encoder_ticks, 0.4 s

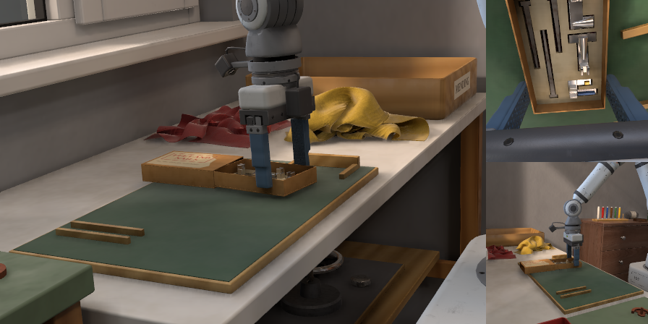R joints 24 19 123 0 41 -14, 436 -169 38, -4 1 -100, -18 -98 -1, 80. Torso joints 392. Camera -14 791 321, 46 -86 -25, -89 -46 -6
2322,2261,3450,2043,2510,1893,80,392

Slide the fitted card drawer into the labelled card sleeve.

2328,2282,3413,2032,2522,1801,78,392
